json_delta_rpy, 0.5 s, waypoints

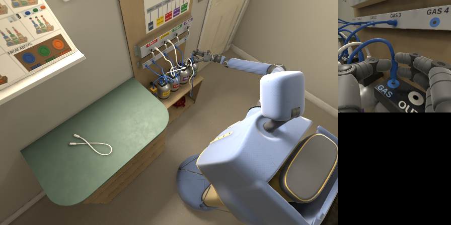R 875 -572 815, 74 67 0, 67 -74 -2, 6, tips 0 -17 157, 15 9 160, -15 15 159. Base. Camera 140 466 1950, 32 -35 -88, -67 -74 5

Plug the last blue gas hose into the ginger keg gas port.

{"arm": {"position": {"x": -0.2, "y": 0.4, "z": -9.4}, "rotation": {"roll": 0.0, "pitch": -0.1, "yaw": -0.1}, "grip": 0.00, "thumb": {"thumb_x": 0.0, "thumb_y": 15.2, "thumb_z": -10.2}, "index": {"index_x": 0.0, "index_y": -15.1, "index_z": -9.3}, "middle": {"middle_x": 0.0, "middle_y": -13.8, "middle_z": -7.5}}, "base": {"forward": 0.0, "left": -0.1, "turn_left": 0.0}}
